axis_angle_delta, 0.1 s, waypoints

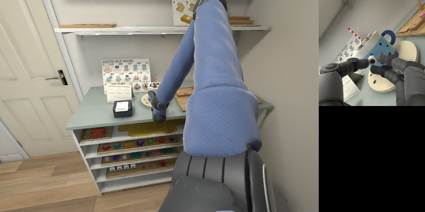R 563 -828 98, 58 -81 -2, -52 -35 -78, 9, tips 0 -18 158, 15 19 160, -15 7 159. Base. Head -60 32. Camera 99 -86 559, 43 -73 -53, -86 -51 0

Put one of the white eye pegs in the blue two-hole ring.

position: 0.8 -0.9 0.0; rotation: 0.88 0.31 0.36 0.4; gripper: 0.0; thumb: 0.0 0.3 -0.1; index: 0.0 -0.4 -0.2; middle: 0.0 0.0 0.0
base: 0.0 0.0 0.0
head: 0.4 0.0
